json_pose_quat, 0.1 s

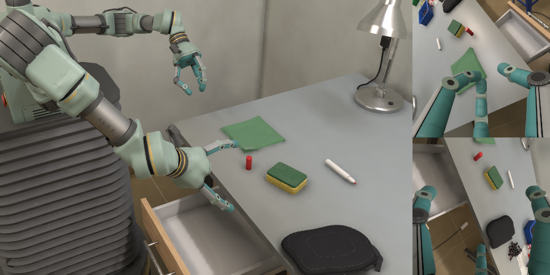R 304 -540 919, 71 24 -66, 56 -75 33, 142, tips 0 -82 147, 71 41 147, -71 41 147. L 480 -111 892, 5 -78 -62, -98 7 -17, 20, tips 0 37 147, 7 -4 147, -7 -4 147. Camera -70 -1231 1576, 37 73 -58, 89 -46 0
{"right": {"position": [0.304, -0.540, 0.919], "rotation": [0.027, 0.840, 0.349, 0.414], "gripper": 0.142, "thumb": [0.000, -0.082, 0.147], "index": [0.071, 0.041, 0.147], "middle": [-0.071, 0.041, 0.147]}, "left": {"position": [0.480, -0.111, 0.892], "rotation": [0.263, 0.585, -0.684, 0.347], "gripper": 0.020, "thumb": [0.000, 0.037, 0.147], "index": [0.007, -0.004, 0.147], "middle": [-0.007, -0.004, 0.147]}}

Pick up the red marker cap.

{"left": {"position": [0.484, -0.174, 0.893], "rotation": [0.261, 0.636, -0.631, 0.361], "gripper": 0.019, "thumb": [0.000, 0.038, 0.147], "index": [0.007, -0.004, 0.146], "middle": [-0.007, -0.004, 0.146]}}
